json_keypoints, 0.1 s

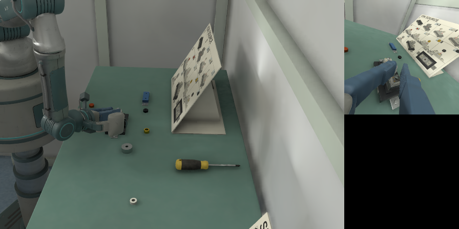R 413 52 890, 19 93 -30, 98 -15 14, 14. Camera 1051 -894 1601, -35 77 -53, 90 43 3
{"arm": {"points": [389.9, -60.6, 926.1, 396.1, 54.2, 887.7, 429.4, 49.0, 892.6]}}

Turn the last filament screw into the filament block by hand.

{"arm": {"points": [389.2, -60.0, 926.1, 398.8, 54.3, 888.2, 425.3, 50.1, 892.1]}}
